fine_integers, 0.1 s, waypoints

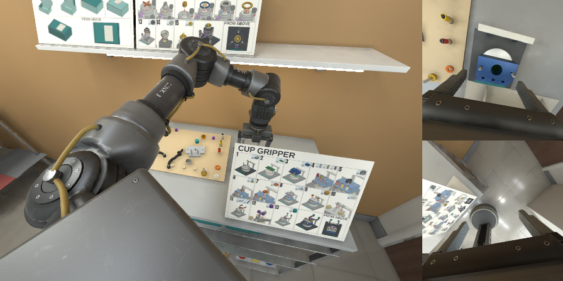R 529 -289 375, 0 0 -100, 0 -100 0, 110. L 585 254 129, 3 1 -100, 56 -83 1, 109. Base. Head 44 44. Camera 110 56 638, 52 50 -70, 69 -73 0
52857,-28928,37540,-31411,9,25,11000,58521,25358,12941,-29991,-9251,-487,10869,0,0,0,7594,7691

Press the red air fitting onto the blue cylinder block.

52819,-28829,37585,-31418,9,13,11000,57267,26594,12916,-29994,-9413,-92,10869,-6,0,7,7545,7672
